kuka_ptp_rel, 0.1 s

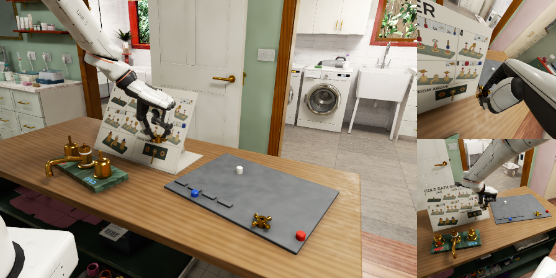R joints 3 20 109 -66 55 89, 627 -149 148, 2 -1 -100, 31 -95 2, 8, tips 21 45 176, 22 86 179, 9 64 90, -14 60 80, -31 59 72. Torso joints 547. Base. Camera -191 -369 464, 93 6 -36, 8 -100 2

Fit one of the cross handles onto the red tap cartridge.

PTP_REL {A1 -2.69, A2 0.69, A3 -1.05, A4 0.25, A5 2.79, A6 0.79}
GRIP(0.0)
